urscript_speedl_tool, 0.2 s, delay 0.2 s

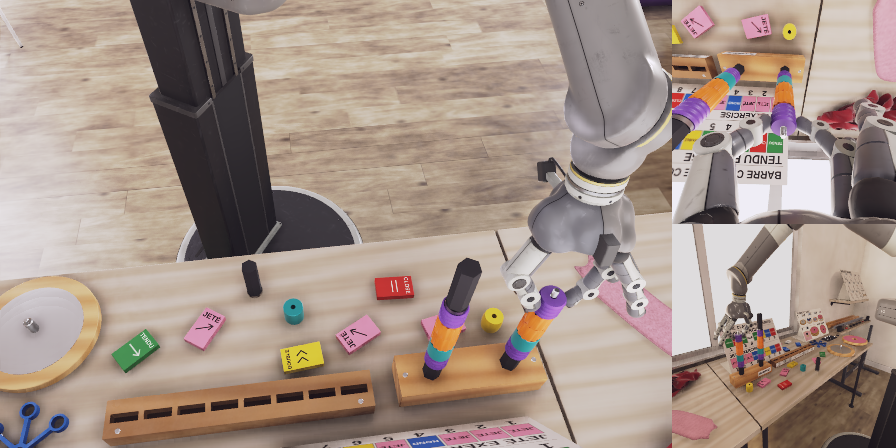R 284 619 345, 2 98 -21, 99 0 12, 30, tips 0 -28 175, 30 99 175, 0 25 178, -30 99 175. Base. Camera 896, 0 80 60, 100 0 0

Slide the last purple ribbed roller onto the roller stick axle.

speedl(in_tool([0.005, 0.002, -0.002, 0.00, 0.00, 0.00]), a=5)
rq_move(205)
set_thumb([0.000, -0.042, 0.008])
set_index([0.000, 0.000, 0.000])
set_middle([0.000, 0.053, 0.016])
set_ring([0.000, 0.000, 0.000])
set_base([0.000, 0.000, 0.00])
